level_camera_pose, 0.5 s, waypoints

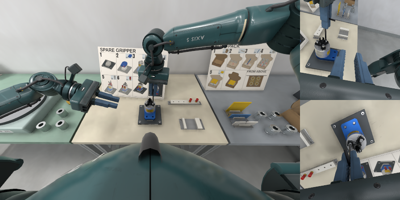R 15 315 327, 0 100 1, -98 0 18, 4. L -130 283 243, 92 39 -2, -2 0 -100, 20. Base. Head 0 48. Camera 1345, 0 74 67, 100 0 0
R504579332500600501402500518004 L467571311592539498498500400020 B500500500 E500500

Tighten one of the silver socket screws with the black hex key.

R504579332499600501446500416000
